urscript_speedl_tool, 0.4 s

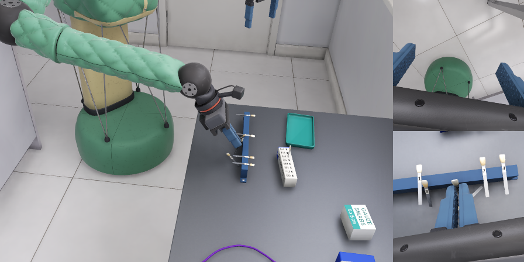R 126 704 839, 56 82 -12, -5 -11 -99, 4. L 223 543 1266, 0 100 0, -73 0 -68, 110. Camera 755, 2 62 78, 100 -3 0

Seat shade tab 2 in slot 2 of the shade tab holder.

speedl(in_tool([0.141, 0.021, -0.009, 0.09, 0.39, 0.02]), a=5) # right
rq_move(241) # right
speedl(in_tool([-0.001, -0.001, -0.001, 0.00, 0.00, 0.00]), a=5) # left
rq_move(0) # left
